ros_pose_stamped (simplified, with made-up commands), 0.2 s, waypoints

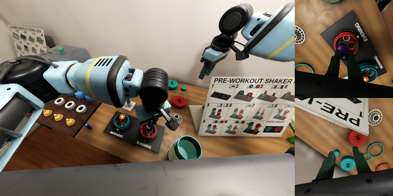R 539 -296 230, 0 0 -100, -53 85 0, 38. L 353 -32 138, 0 0 -100, -34 94 0, 16. Base. Camera 175 -4 519, 63 -4 -77, -6 -100 0
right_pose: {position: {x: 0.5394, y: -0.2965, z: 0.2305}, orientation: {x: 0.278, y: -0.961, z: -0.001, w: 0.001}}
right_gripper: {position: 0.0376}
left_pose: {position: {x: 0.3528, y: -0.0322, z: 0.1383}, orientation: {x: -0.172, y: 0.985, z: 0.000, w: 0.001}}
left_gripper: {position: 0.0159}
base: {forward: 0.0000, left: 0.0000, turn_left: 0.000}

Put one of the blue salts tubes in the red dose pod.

right_pose: {position: {x: 0.5398, y: -0.2965, z: 0.2302}, orientation: {x: 0.278, y: -0.961, z: 0.000, w: 0.001}}
left_pose: {position: {x: 0.3409, y: -0.0307, z: 0.1236}, orientation: {x: -0.153, y: 0.988, z: 0.000, w: -0.001}}
left_gripper: {position: 0.0091}
base: {forward: -0.0001, left: -0.0001, turn_left: 0.000}
